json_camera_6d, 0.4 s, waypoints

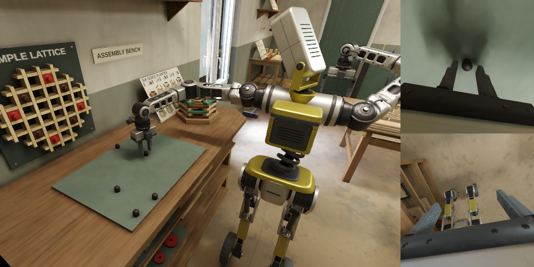R 699 -217 1115, -3 87 49, 88 26 -39, 110. L -265 80 1037, -3 87 50, 68 -35 64, 36. Base. Camera 632, 3 -87 -49
{"right": {"position": [0.699, -0.217, 1.115], "rotation": [0.467, -0.422, 0.777, 0.884, 0.256, -0.392], "gripper": 0.110}, "left": {"position": [-0.265, 0.080, 1.037], "rotation": [-0.729, -0.362, 0.581, 0.684, -0.346, 0.642], "gripper": 0.036}, "base": [0.000, 0.000, 0.000]}

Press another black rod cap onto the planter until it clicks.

{"right": {"position": [0.700, -0.217, 1.115], "rotation": [0.467, -0.422, 0.777, 0.884, 0.256, -0.392], "gripper": 0.110}, "left": {"position": [-0.266, 0.094, 1.045], "rotation": [-0.729, -0.362, 0.581, 0.684, -0.345, 0.643], "gripper": 0.036}, "base": [0.000, 0.000, 0.000]}
